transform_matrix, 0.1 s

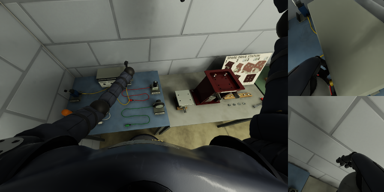R 597 -126 623, 0 0 -100, 100 0 0, 96, tips 15 -12 123, 21 106 124, 4 106 125, -13 107 122, -28 104 102. L 608 150 36, 24 -26 -94, 14 -94 30, 5, tips 16 -34 105, 18 -63 107, 6 -45 63, -10 -43 56, -22 -42 51. Base. Head 0 62. Camera 114 0 744, 47 0 -88, 0 -100 0
right matrix: 0.000 1.000 0.000 0.597 1.000 0.000 0.000 -0.126 0.000 0.000 -1.000 0.623; gripper: 0.096; thumb: 0.015 -0.012 0.123; index: 0.021 0.106 0.124; middle: 0.004 0.106 0.125; ring: -0.013 0.107 0.122; little: -0.028 0.104 0.102
left matrix: 0.961 0.141 0.237 0.608 0.203 -0.944 -0.261 0.150 0.187 0.300 -0.936 0.036; gripper: 0.005; thumb: 0.016 -0.034 0.105; index: 0.018 -0.063 0.107; middle: 0.006 -0.045 0.063; ring: -0.010 -0.043 0.056; little: -0.022 -0.042 0.051
base: 0.000 0.000 0.000
head: -0.001 1.080

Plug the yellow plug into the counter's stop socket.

right matrix: 0.000 1.000 0.000 0.598 1.000 0.000 -0.001 -0.126 -0.001 0.000 -1.000 0.622
left matrix: 0.961 0.141 0.238 0.609 0.203 -0.943 -0.262 0.150 0.188 0.300 -0.935 0.040; gripper: 0.012; thumb: 0.016 -0.026 0.106; index: 0.017 -0.069 0.107; middle: 0.006 -0.044 0.066; ring: -0.010 -0.042 0.058; little: -0.022 -0.041 0.053
head: 0.002 1.077
